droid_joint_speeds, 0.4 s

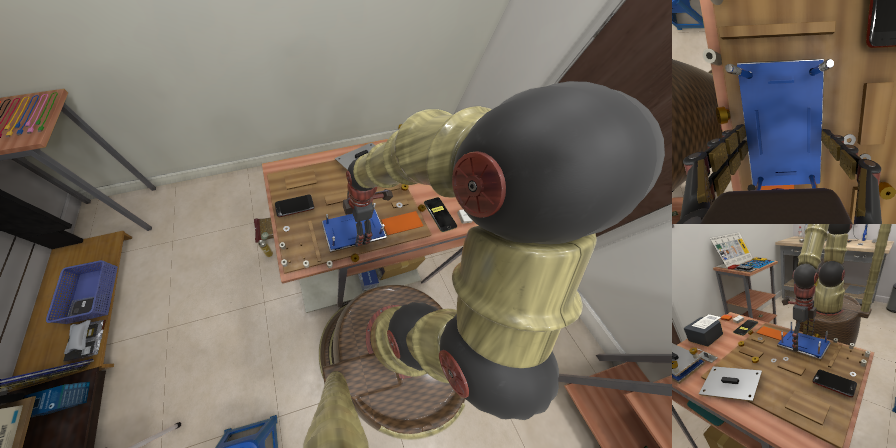R joints -5 -10 34 121 -1 35 -87, 393 29 35, 0 -1 -100, 100 5 0, 111. Torso joints 108. Camera 37 179 761, 46 -10 -88, -21 -98 0

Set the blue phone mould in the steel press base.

[0.00, 0.00, 0.00, 0.00, 0.00, 0.00, 0.00, 0.06, 0.000]
